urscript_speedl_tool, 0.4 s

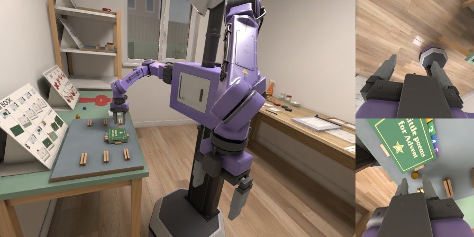R -297 465 988, 1 100 0, -100 1 -9, 40. L 114 298 305, 0 100 0, -62 0 78, 94. Base. Camera 1294, 4 38 92, 99 -10 0

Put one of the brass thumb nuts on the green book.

speedl(in_tool([0.000, -0.001, 0.003, -0.02, -0.01, 0.00]), a=5) # right
rq_move(147) # right
speedl(in_tool([0.000, 0.000, 0.000, 0.00, 0.00, 0.00]), a=5) # left
rq_move(0) # left
set_base([0.000, 0.000, 0.000])
